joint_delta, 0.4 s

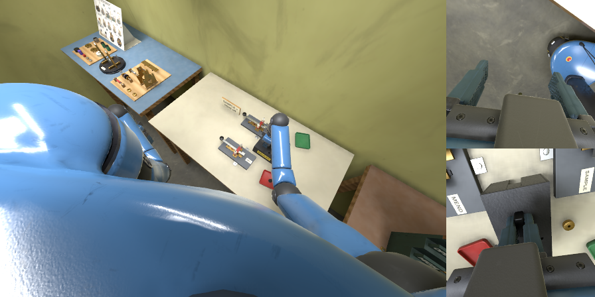R joints -18 23 77 0 -100 -54, 548 -61 87, 0 0 -100, 96 -30 0, 13. L joints 60 15 95 0 -110 -60, 300 596 123, 0 0 -100, 0 -100 0, 94. Torso joints 801. Base. Camera 88 23 855, 40 16 -90, 38 -93 0

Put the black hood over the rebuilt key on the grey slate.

R467521607499372532487 L500500499500501500500 B500500500
